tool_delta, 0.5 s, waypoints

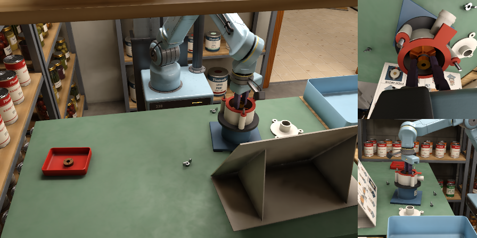R 192 576 833, 0 100 0, 78 0 62, 23. Base. Camera 721, 0 61 79, 100 -1 0

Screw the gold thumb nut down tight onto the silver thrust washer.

R493498499500500453515 B500500500
